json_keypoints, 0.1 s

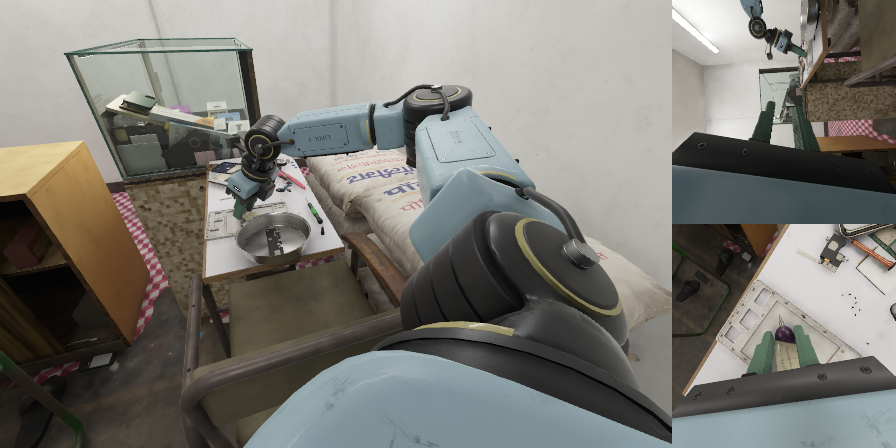R 509 -508 745, 48 1 -88, 1 -100 0, 28. L 439 -64 836, 25 -97 0, 28 8 -96, 25. Camera 59 -79 1105, 36 -74 -57, -90 -44 0
{"right": {"points": [451.5, -508.7, 850.5, 508.5, -483.6, 745.1, 509.2, -532.1, 745.1]}, "left": {"points": [408.6, 52.3, 836.6, 445.3, -62.1, 814.8, 432.6, -65.5, 858.1]}}

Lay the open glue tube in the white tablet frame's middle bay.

{"right": {"points": [451.5, -508.7, 846.8, 508.5, -486.0, 741.4, 509.2, -529.7, 741.4]}, "left": {"points": [408.8, 52.4, 836.9, 445.4, -62.0, 815.0, 432.7, -65.4, 858.3]}}
